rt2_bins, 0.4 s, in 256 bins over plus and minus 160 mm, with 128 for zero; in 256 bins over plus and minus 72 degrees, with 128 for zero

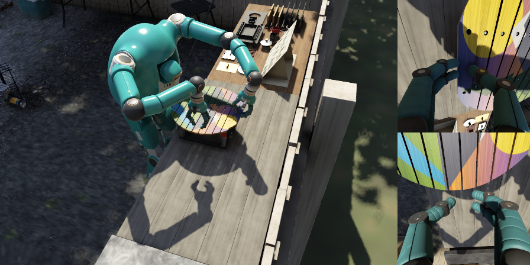R 423 -183 954, 0 0 -100, 98 20 0, 28, tips 0 -23 145, 12 22 147, -12 22 147. L 538 40 909, -26 -4 -96, -95 -18 26, 15, tips 0 16 144, 12 -16 145, -12 -16 145. Base. Camera 1133 -1282 2134, -39 61 -69, 85 52 -2

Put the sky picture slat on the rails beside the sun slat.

0 128 128 128 128 128 128 199 128 128 128 128 128 128 128 128 128 128 128 121 128 128 128 255 128 128 128 128 128 128 128 128 128 128 128 128
